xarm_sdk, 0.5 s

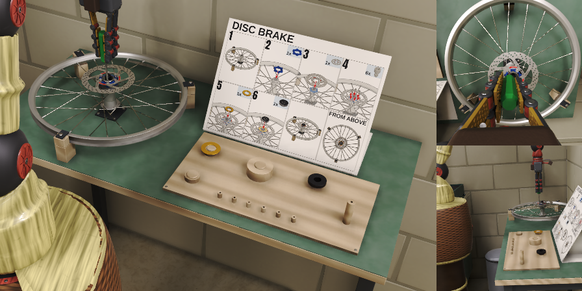R 662 -15 199, 0 0 -100, 32 95 0, 21. Base. Camera -619 -385 969, 78 4 -63, 9 -99 4
arm.set_servo_cartesian([662.2, -14.5, 198.8, 179.8, 0.2, 161.2])
arm.set_gripper_position(134)
base.move(0.0, 0.0, 0.0)

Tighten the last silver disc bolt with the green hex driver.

arm.set_servo_cartesian([661.5, -15.6, 195.1, 179.7, -0.2, 104.5])
arm.set_gripper_position(76)
base.move(0.1, 0.1, 0.0)
